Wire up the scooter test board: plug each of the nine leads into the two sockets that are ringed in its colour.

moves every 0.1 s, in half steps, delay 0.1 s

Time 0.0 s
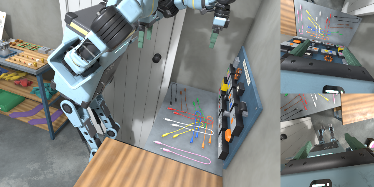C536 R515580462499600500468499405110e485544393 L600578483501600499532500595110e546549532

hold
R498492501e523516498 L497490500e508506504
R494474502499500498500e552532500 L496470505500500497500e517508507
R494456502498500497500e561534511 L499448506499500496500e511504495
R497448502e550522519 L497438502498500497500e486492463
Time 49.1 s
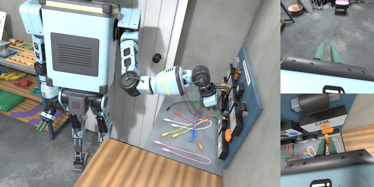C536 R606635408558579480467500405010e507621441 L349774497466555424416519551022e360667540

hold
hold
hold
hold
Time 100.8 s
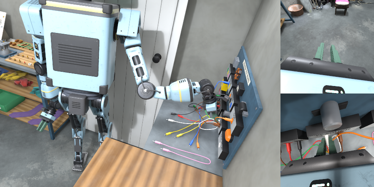C536 R627676449548586483468499405010e527646466 L349774497466555424416519551022e359667541

R506504498
hold
R502504499
R497504500
hold
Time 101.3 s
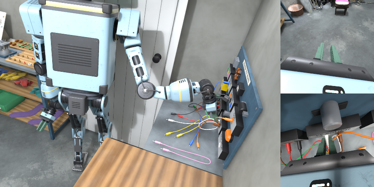C536 R627676449549585483468499405010e526647466 L349774497466555424416519551022e359667541

hold
R497504500501500502512
hold
hold
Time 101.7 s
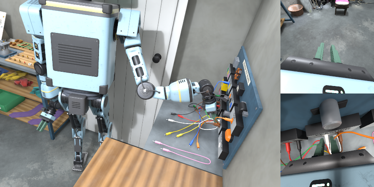C536 R627676449549586483468499405022e526647466 L349774497466555424416519551022e359667541

hold
R498498501
R492486503
R482468505
R467440509499500498500
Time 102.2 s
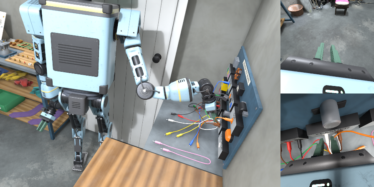C536 R625673450549586483468499405022e525647466 L349774497466555424416519551022e359667541

R452416512498502497512
R435404509499510496500
R420408505498518494500
R404440499497532495500
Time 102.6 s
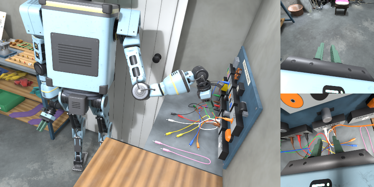C536 R612654452551584478462499408034e518646462 L349774497466555424416519551022e359667541

R390478490498548497500
R399522475499558498500
R416558461500564500500
R440580449501566502500
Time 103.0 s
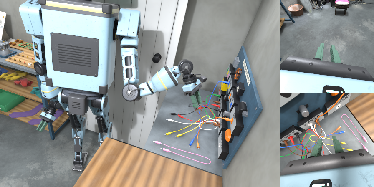C536 R591656447539582459428499430034e505653467 L349774497466555424416519551022e359667541

R461588442502568503500
R484586436505568504500
R503580434508568504500
R520572435510564503500
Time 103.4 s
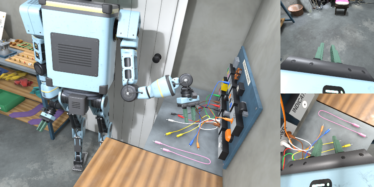C536 R586674433512585448403498475034e510657474 L349774497466555424416519551022e359667541

R532564441508558501500
R527552459506542501500
R518538480503522500500
R507522493502508499500
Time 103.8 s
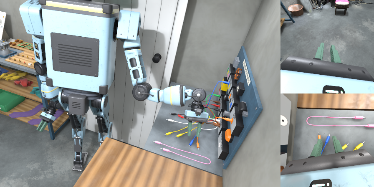C536 R591686424494587451400497507034e523655476 L349774497466555424416519551022e359667541

hold
hold
hold
R500506497509504499497
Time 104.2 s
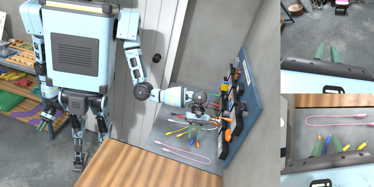C536 R591687424495587451400498507034e524655477 L349774497466555424416519551022e359667541

R499512496518508497500
R499516496525508497500
R500518497525508497500
R501526502518506497500
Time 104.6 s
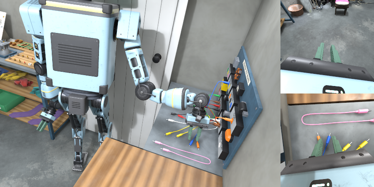C536 R591691423494594466401498513031e527653476 L349774497466555424416519551022e359667541

R501532504509504499500
R499530506
R501522504
hold
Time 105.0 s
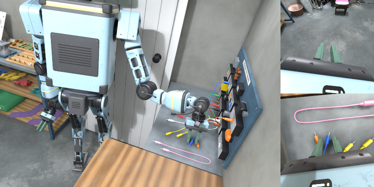C536 R591697424494595470401498515031e528653477 L349774497466555424416519551022e359667541

hold
R500500500
R498500501500500500469
hold
R500500500
